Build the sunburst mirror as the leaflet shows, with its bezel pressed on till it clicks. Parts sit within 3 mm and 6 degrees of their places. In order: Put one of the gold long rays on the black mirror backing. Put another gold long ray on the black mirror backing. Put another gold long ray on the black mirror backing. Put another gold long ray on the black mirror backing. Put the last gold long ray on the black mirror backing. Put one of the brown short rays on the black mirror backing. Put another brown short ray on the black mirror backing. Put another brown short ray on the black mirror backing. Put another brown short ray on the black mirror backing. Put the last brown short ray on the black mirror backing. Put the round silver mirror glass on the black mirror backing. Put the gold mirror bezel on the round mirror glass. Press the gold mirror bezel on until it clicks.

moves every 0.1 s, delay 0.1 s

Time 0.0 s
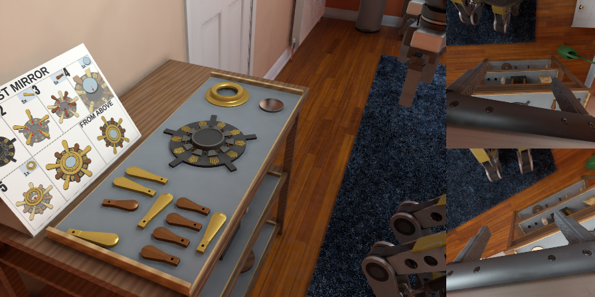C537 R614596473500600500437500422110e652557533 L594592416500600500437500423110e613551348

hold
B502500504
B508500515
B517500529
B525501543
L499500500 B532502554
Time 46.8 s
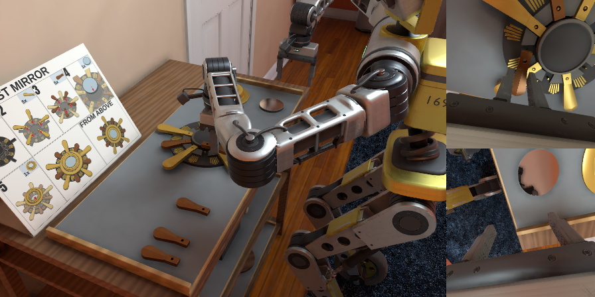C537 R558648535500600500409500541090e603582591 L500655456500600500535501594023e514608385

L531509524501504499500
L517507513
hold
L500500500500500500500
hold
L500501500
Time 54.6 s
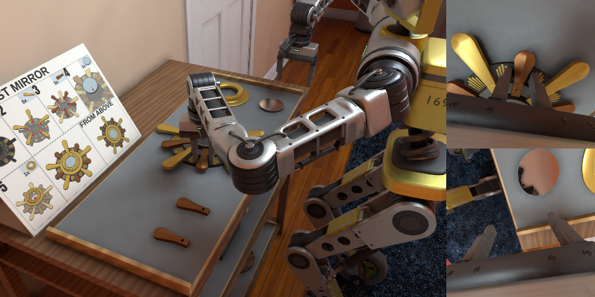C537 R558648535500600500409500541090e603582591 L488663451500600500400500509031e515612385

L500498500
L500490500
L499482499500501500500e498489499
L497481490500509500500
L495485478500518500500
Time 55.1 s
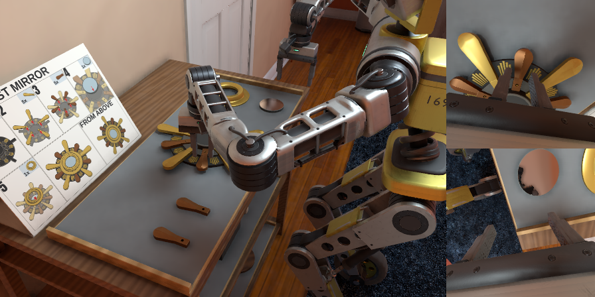C537 R558648535500600500409500541090e603582591 L488658451500600500401500511031e515610385

L492492465500529500500
L490497455500538500500
L488500451500542500500
L488500450500543500500
L488500450500543500500
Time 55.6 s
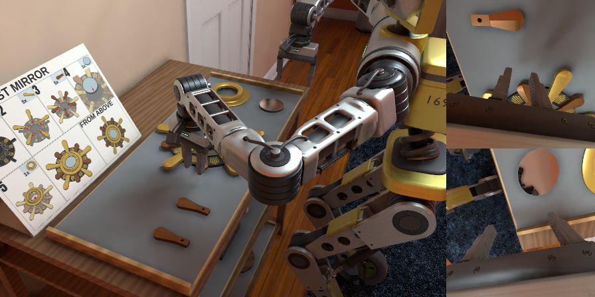C537 R558648535500600500409500541090e603582591 L484655429500600500426500567031e523605371

L488500450499543500500
L488500451499543500500
L488500451500543500500
L488500450500543500500
L489501452500541500500
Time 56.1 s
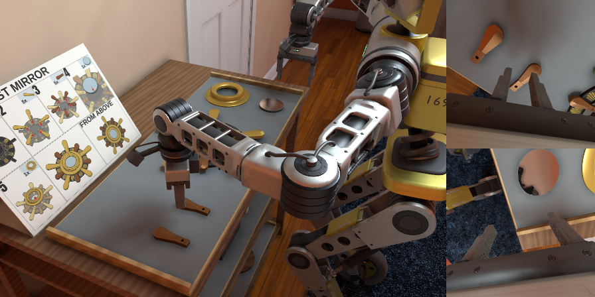C537 R558648535500600500409500541090e603582591 L478655402500600500496500600031e534601360

L491507461500534500500
L494512471499525500500
L497510485499514501500
L499503495
hold
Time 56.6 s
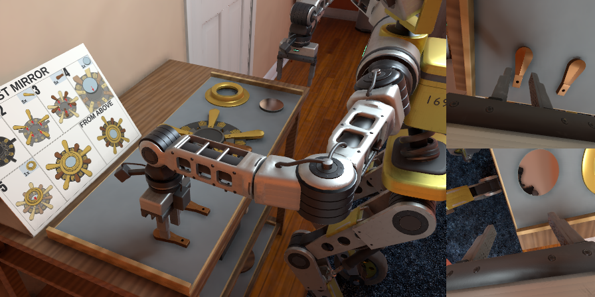C537 R558648535500600500409500541090e603582591 L474658387500600500541500591031e539599356

hold
L500507500
L500513500
L500515500
L500512501
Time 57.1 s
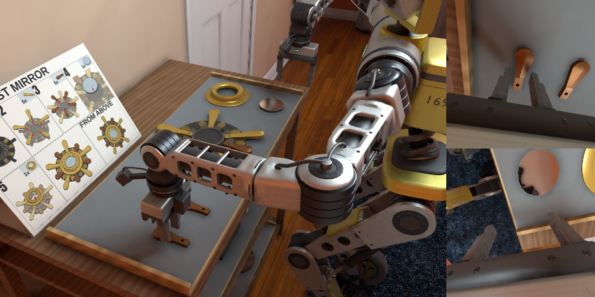C537 R558648535500600500409500541090e603582591 L474661387499600500541500591031e539599356

L500508501
L500504500500500499469
hold
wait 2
L500499500
L500490500
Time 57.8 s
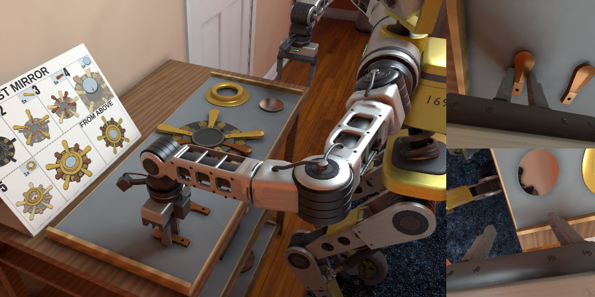C537 R558648535500600500409500541090e603582591 L474665387500600500541500591023e539600356

L500481502500501501500
L504477512500506501500
L508479526500513500500
L513487542500522499500
L517495554500528499500
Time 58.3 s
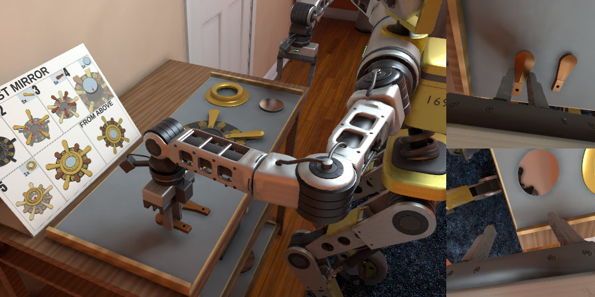C537 R558648535500600500409500541090e602582591 L476656392499600500549501587023e539599356

L519500560500531500500e481505515
L519501560501531500500
L519500560501531500500
L520500560500531499500
L519500560500531500500
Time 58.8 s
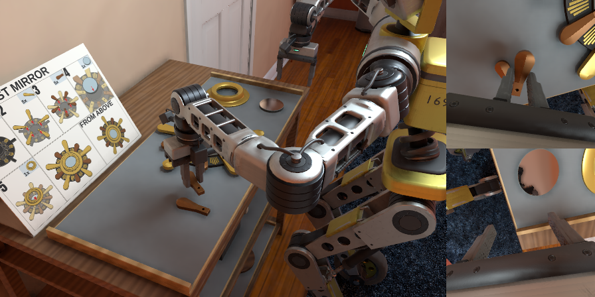C537 R558648535500600500409500541090e602581591 L485655423500600500588500547023e528603365

L519500560500531500500
L519500560500531500500
L519500560500531500500e476505545
L519500559500531500500e479503548
L519499559501531499500e482502553
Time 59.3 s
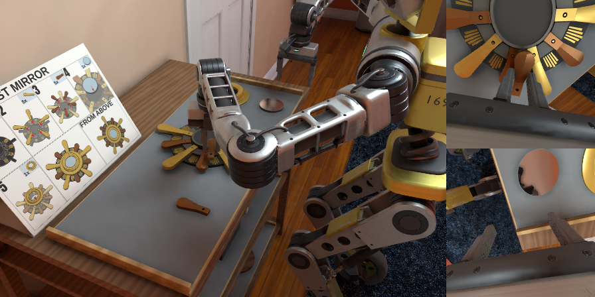C537 R558648535500600500409500541090e602582591 L495655456500600499600500491023e513608387

L519500560501531499500
L518501558501529500500
L515505547500524501500
L511509534500517500500
L505507518501509500500
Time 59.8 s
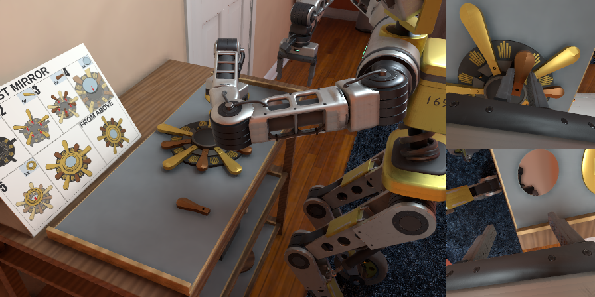C537 R558648535500600500409500541090e603582591 L504656486500600499580500441023e506609415

L502503505501503500500
hold
L500500499
hold
L500504499
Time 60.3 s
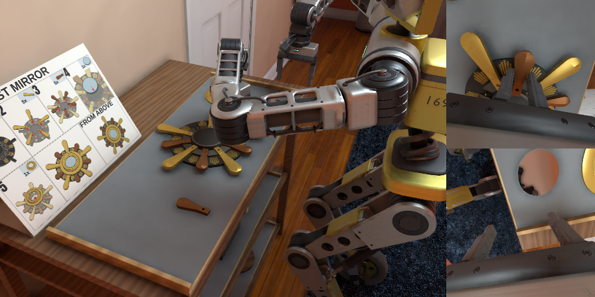C537 R558648535500600500409500541090e603582591 L506658491500600500575500434023e506610419

L500509498
L500510499
L499508500
L500507500
L500506500500500500510
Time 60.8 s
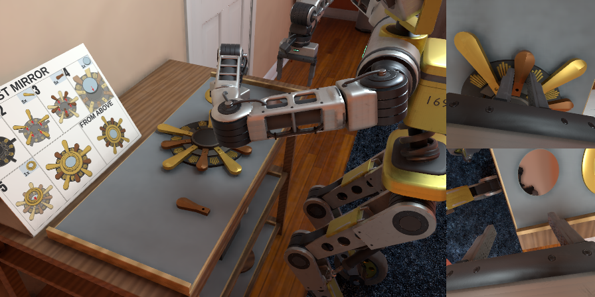C537 R558648535500600500409500541090e603582591 L505662491500600500575500434023e507612419

L500504500500500500508
hold
hold
R499500499 L500498500
R494502497499500500500 L500489500
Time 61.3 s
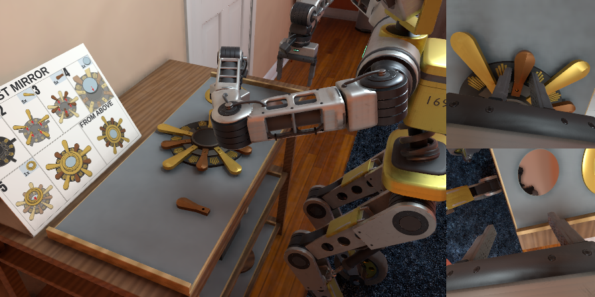C537 R558648535500600500409500541090e603582591 L505663490500600500575500434031e507612419

R488505494498500500500 L500481498500499500500
R480508490498500501500 L496481487500492500500
R475509487498500502500 L492486473500482500500
R473510486497500501500 L487492456500471500500
R473511487497500501500 L484497444500463500500
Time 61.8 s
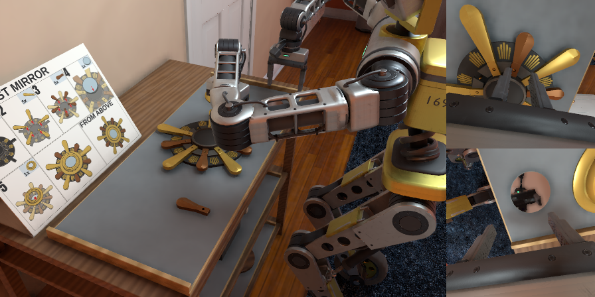C537 R549651530499600497409500541090e595583588 L503655482500600500586501449031e507609413

R478515489498500501500 L483500439500459499500
R485517492498500502500 L483501438500459499500
R492511496 L483501438499459500500
L483500438499458500500
R500500500 L482500439500458500500
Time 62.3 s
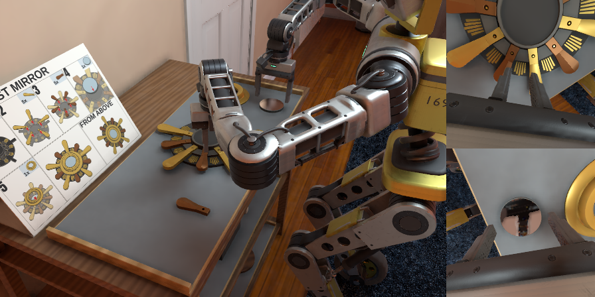C537 R540658526497600493409500541090e586587584 L495655449500600500597500522031e515608384

L482500439500459500500
L482500438499459500500
L483501440499460500500
L487506451500468500500
L491512465500477500500
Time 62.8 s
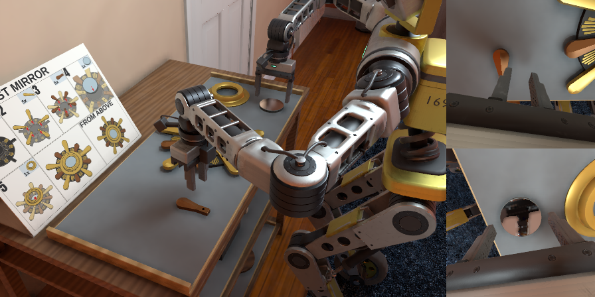C537 R540658526497600493409500541090e586587584 L486655417500600500555500583031e531603363

L494509482500488500500
L498504494499496500500
hold
L500500501
L500501501
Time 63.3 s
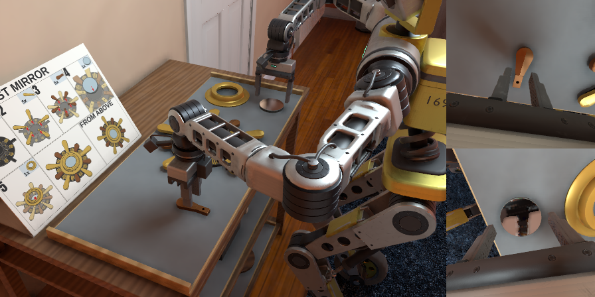C537 R540658526497600493409500541090e586587584 L484658410500600500541500591031e535602359

L500506500
L500512500500501500500
L500514500
L500512500
L500508500
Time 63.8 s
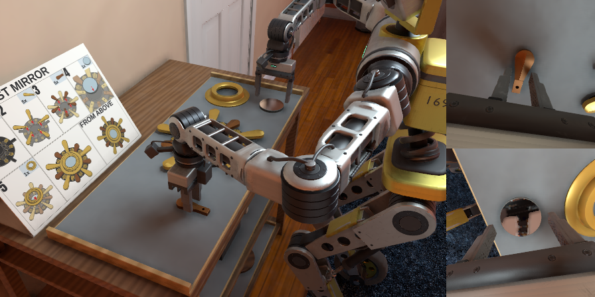C537 R540658526497600493409500541090e586587584 L484663410500600500542500591031e535602359

L500504500500500500469
hold
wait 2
L500499500
L500490500
L500481502501501500500
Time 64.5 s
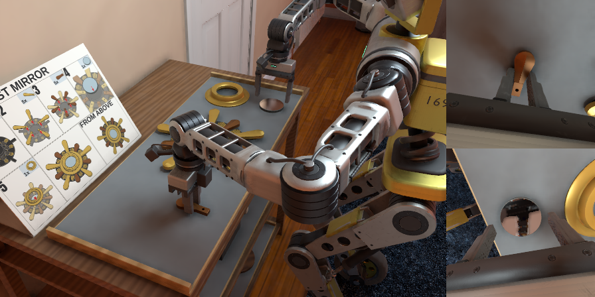C537 R540658526497600493409500541090e586587584 L484665410500600500542500591023e535603359

L500477513500503500500
L499479528500506500500e483499514
L498487546500509500500e472505527
L497495558500512500500e467512536
L497501564500513500500e466514543
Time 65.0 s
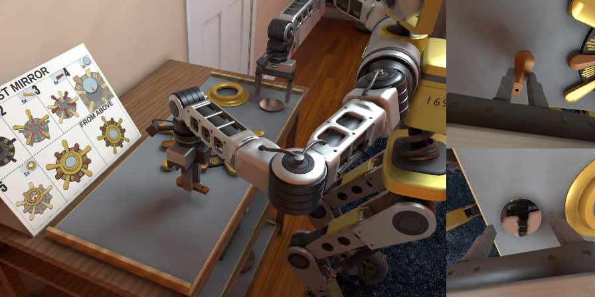C537 R540658526497600494409500541090e586587584 L483655421500600500550500587023e528603365

L497500564500513500500e468509547
L498499564500513500500
L497500564500513500500
L497500564500513501500
L497500564501513501500
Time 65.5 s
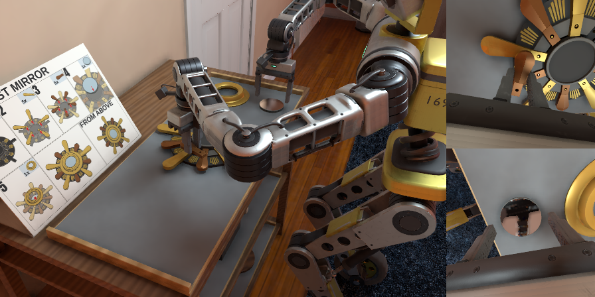C537 R540658526497600494409500541090e586587584 L481655456501600499569500572023e511608391

L497500565501514501500
L497501563501513500500
L498505551501510500500
L498509536501507501500
R500500499 L498507518500504501500
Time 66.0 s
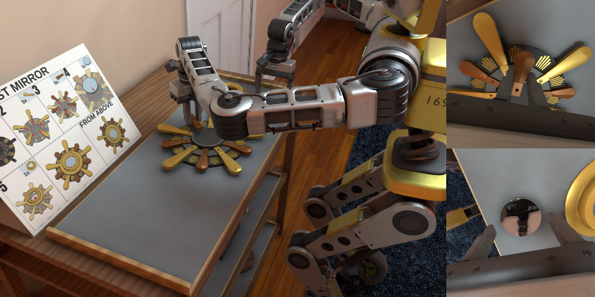C537 R540658526497600493409500541090e586587584 L480656488501600500584500554023e506608422

L499503506
hold
L500500499501500500500
hold
L500500500
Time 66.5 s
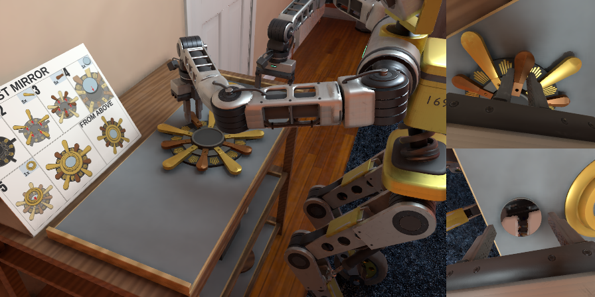C537 R540658526497600493409500541090e586587584 L479658493500600500586500551023e507608427

R500501500
R500507501 L500504500
R500513501 L500508500
R500514500 L500510500
R500511500 L500509500
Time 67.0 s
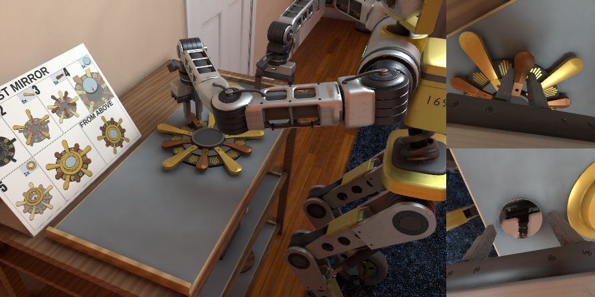C537 R540661526497600493409500541090e586589584 L479659493500600500586500551023e507609427

R500508500 L500507500
R500504500500500500460 L500506500500500500510
R500501500500500500460 L500504500500500500508
R500500500500500500490
R500500500500500500490
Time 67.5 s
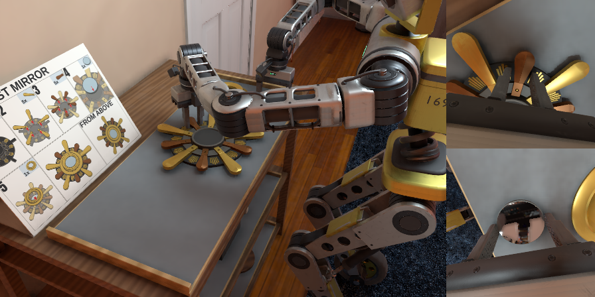C537 R540664526497600493409500541079e585590584 L479663493500600500586500551031e507611427

R500499500500500500490 L500498500
R500490500e501491500 L500489500
R499480499 L500478498500500500540
R492477492 L497467488500500500540
R483480483 L493464475500500500540
R472487472 L489475459500500500540
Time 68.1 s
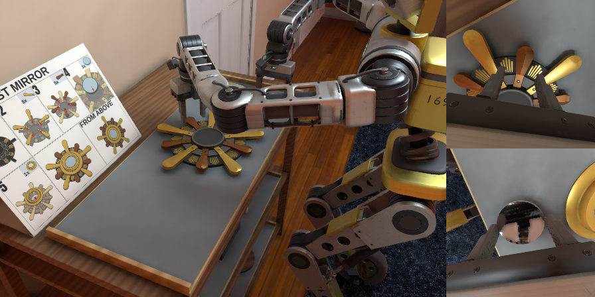C537 R539658525497600493409500541079e584586583 L479654491500600500586500551067e506607425

R465495464 L487491448500500500534
R461499460 L485500443
R461500460 L485501443
R461500460 L485500443
R460500460 L485500442
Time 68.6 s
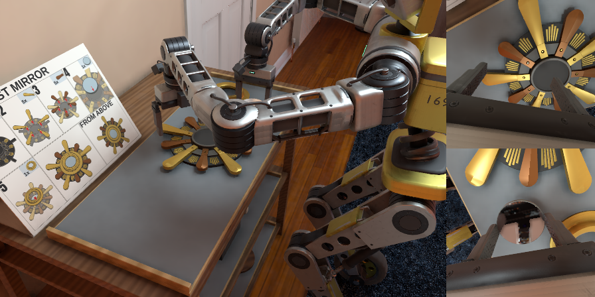C537 R521655506498600494409501541079e565586566 L472648464499600500586500551110e508604402

R460500460 L485500442
R461500461 L486500443
R461500461 L485500443
R461500462 L485500445
R468502468 L488500454
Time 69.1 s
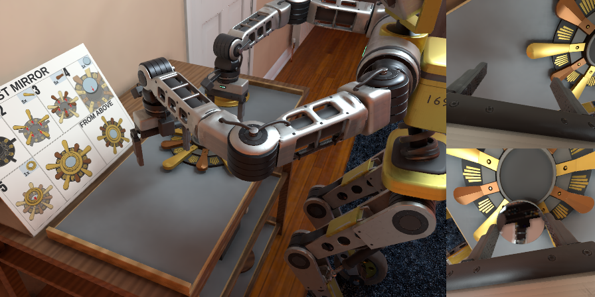C537 R501655484498600494409501541079e552591539 L465648433500600500586500551110e515603382

R477505478 L492500468
R487504490 L496500484
L499500495
R499500501
L500500500
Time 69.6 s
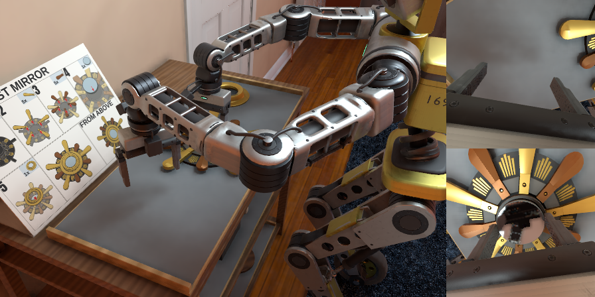C537 R491656474497600493409500541079e549594521 L461648418500600501586500551110e519602376

hold
R500502501
R500505501
R500506501
R500505500
R500504500
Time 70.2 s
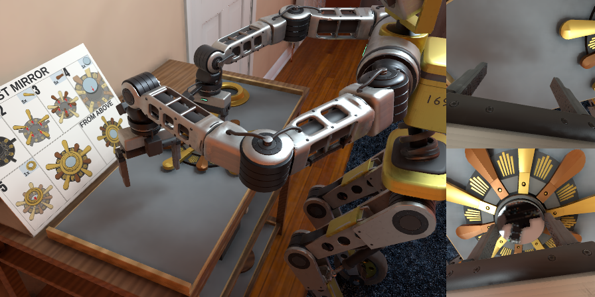C537 R491658474497600493409500541079e549595521 L461648418500600500586500551110e519602376

R500503500500500500511
hold
R500499500
R500490500
R501482502
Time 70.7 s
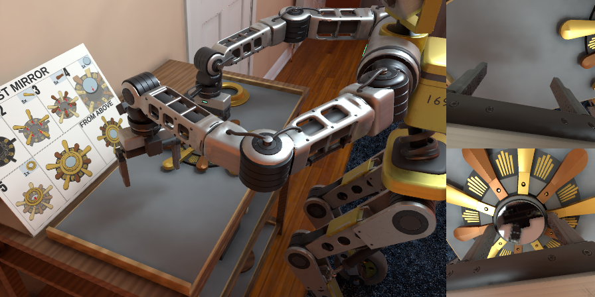C537 R490659474497600494409500541090e549596521 L461648418500600500586500551110e519602376

R504486512501503500500
R508495524501506499460
R514500539501510499460
R518501550501512499464e511489552
R519501555501514499500
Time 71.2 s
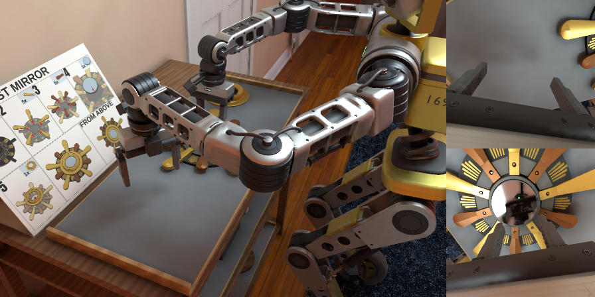C537 R494654484497600495413500549050e550591533 L461648418500600500586500551110e519602376

R519501555502514498500
R520501555502514498500
R520501555501514498500
R520501555501514498500
R519501553501513498500
